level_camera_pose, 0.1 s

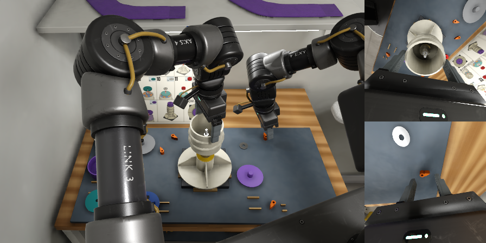R 280 761 670, 26 97 4, -17 0 98, 48. L 54 587 540, 0 100 0, -36 0 93, 93. Base. Camera 814, -2 73 69, 100 2 0
R570690418526597504483500598048 L514647385500600500464500593093 B500500500

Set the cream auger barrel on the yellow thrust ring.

L514654385500600501464499593082
